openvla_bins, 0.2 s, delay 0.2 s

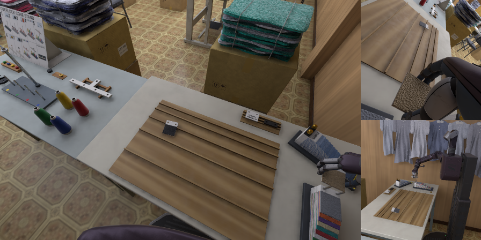R 453 169 485, 0 60 80, -79 -49 36, 55, tips 13 5 105, 20 71 105, 5 73 105, -8 35 47, -18 35 43. Base. Head 15 54. Camera 1435, 0 -58 -81

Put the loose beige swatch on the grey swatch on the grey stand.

131 142 136 127 128 126 126 128 128 128 128 128 128 128 128 128 128 128 128 128 128 128 128 128 128 128 128
